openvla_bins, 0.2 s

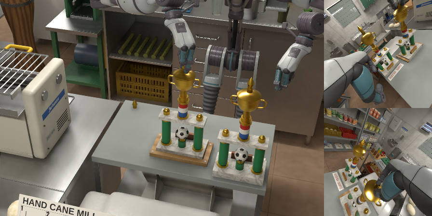R 80 -149 1708, 0 83 56, 26 54 -80, 3, tips 21 43 153, 24 76 155, 9 56 78. L 457 -80 1805, 0 81 59, 58 -48 66, 28, tips 24 -24 134, 25 -92 135, 9 -54 93. Base. Camera 1273, 0 -81 -58

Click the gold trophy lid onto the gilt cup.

128 134 132 128 128 128 0 128 128 128 128 128 128 128 128 128 128 128 128 128 128 128 61 128 128 128 128 128 128 128 128 128 128 128 128
